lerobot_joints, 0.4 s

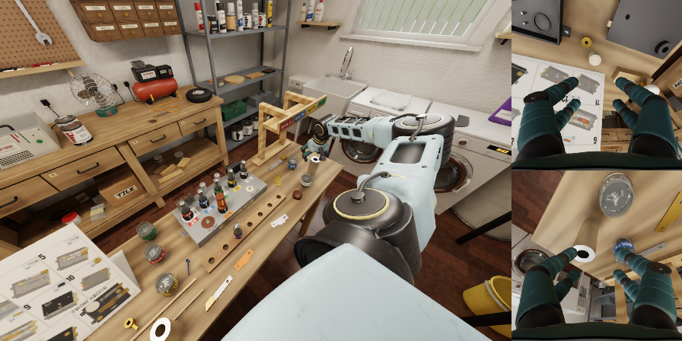R joints 55 98 -82 77 87 -50 -63, 349 -716 150, 18 -30 -94, 69 72 -9, 51, tips 19 -34 131, 19 33 131, -19 33 131, -19 -33 131. L joints 38 93 -62 112 64 -57 -43, 418 476 132, 27 18 -95, -31 95 9, 50, tips 19 33 131, 19 -33 131, -19 -33 131, -19 33 131. Torso joints 856. Base. Camera 108 -60 680, 49 -52 -70, -73 -69 0
{"right_j1.pos": 55.2, "right_j2.pos": 98.4, "right_j3.pos": -81.5, "right_j4.pos": 76.5, "right_j5.pos": 86.6, "right_j6.pos": -49.9, "right_j7.pos": -62.8, "right_grip.pos": 46, "right_thumb_x.pos": 18.8, "right_thumb_y.pos": -34.0, "right_thumb_z.pos": 131.2, "right_index_x.pos": 18.6, "right_index_y.pos": 33.5, "right_index_z.pos": 130.6, "right_middle_x.pos": -18.6, "right_middle_y.pos": 33.2, "right_middle_z.pos": 130.6, "right_ring_x.pos": -18.6, "right_ring_y.pos": -33.5, "right_ring_z.pos": 130.7, "left_j1.pos": 38.4, "left_j2.pos": 92.6, "left_j3.pos": -62.4, "left_j4.pos": 111.7, "left_j5.pos": 64.2, "left_j6.pos": -57.4, "left_j7.pos": -42.6, "left_grip.pos": 45, "left_thumb_x.pos": 18.6, "left_thumb_y.pos": 33.3, "left_thumb_z.pos": 131.3, "left_index_x.pos": 18.6, "left_index_y.pos": -32.9, "left_index_z.pos": 131.2, "left_middle_x.pos": -18.6, "left_middle_y.pos": -32.9, "left_middle_z.pos": 131.2, "left_ring_x.pos": -18.6, "left_ring_y.pos": 32.9, "left_ring_z.pos": 131.2, "t1.pos": 856.5, "forward.pos": 0.0, "left.pos": 0.0, "turn_left.pos": 0.0}

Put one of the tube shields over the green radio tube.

{"right_j1.pos": 54.6, "right_j2.pos": 95.6, "right_j3.pos": -82.3, "right_j4.pos": 66.7, "right_j5.pos": 91.7, "right_j6.pos": -48.2, "right_j7.pos": -69.5, "right_grip.pos": 46, "right_thumb_x.pos": 18.8, "right_thumb_y.pos": -34.0, "right_thumb_z.pos": 131.3, "right_index_x.pos": 18.6, "right_index_y.pos": 34.3, "right_index_z.pos": 130.5, "right_middle_x.pos": -18.6, "right_middle_y.pos": 34.1, "right_middle_z.pos": 130.5, "right_ring_x.pos": -18.6, "right_ring_y.pos": -34.0, "right_ring_z.pos": 130.6, "left_j1.pos": 38.3, "left_j2.pos": 92.5, "left_j3.pos": -62.4, "left_j4.pos": 111.7, "left_j5.pos": 64.2, "left_j6.pos": -57.4, "left_j7.pos": -42.6, "left_grip.pos": 45, "left_thumb_x.pos": 18.6, "left_thumb_y.pos": 33.7, "left_thumb_z.pos": 131.4, "left_index_x.pos": 18.6, "left_index_y.pos": -33.5, "left_index_z.pos": 131.4, "left_middle_x.pos": -18.6, "left_middle_y.pos": -33.5, "left_middle_z.pos": 131.4, "left_ring_x.pos": -18.6, "left_ring_y.pos": 33.5, "left_ring_z.pos": 131.4, "t1.pos": 856.5, "forward.pos": -0.1, "left.pos": 0.0, "turn_left.pos": 0.0}
